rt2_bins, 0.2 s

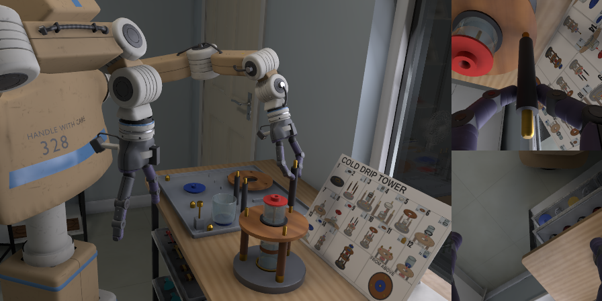R 365 -184 319, 0 0 -100, 0 100 0, 126, tips 0 -74 146, 0 74 147. L 604 247 271, 37 -19 -91, 44 90 0, 12, tips 0 15 144, 0 -14 145. Base. Camera 694 -810 687, -25 91 -33, 96 27 5

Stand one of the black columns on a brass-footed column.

0 128 128 128 128 128 128 0 128 128 128 128 128 128 128 128 125 128 128 128 255 128 128 128 128 128 128 128 128 128
